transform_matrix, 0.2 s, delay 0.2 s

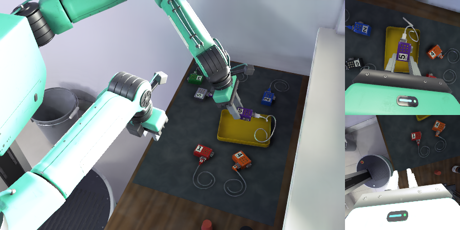R 544 -1 226, 4 27 -96, 99 -17 -1, 26. L 739 263 89, 44 1 -90, -3 -100 -2, 34. Camera 797 -540 941, -22 64 -74, 96 28 -4
right matrix: 0.167 0.985 0.039 0.544 0.948 -0.171 0.268 -0.001 0.271 -0.008 -0.963 0.226; gripper: 0.026
left matrix: 0.895 -0.027 0.444 0.739 -0.034 -0.999 0.007 0.263 0.444 -0.021 -0.896 0.089; gripper: 0.034

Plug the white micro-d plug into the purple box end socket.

right matrix: 0.167 0.985 0.039 0.543 0.948 -0.171 0.268 -0.004 0.271 -0.008 -0.963 0.227
left matrix: 0.884 0.061 0.464 0.731 0.054 -0.998 0.029 0.263 0.465 0.000 -0.885 0.056; gripper: 0.000
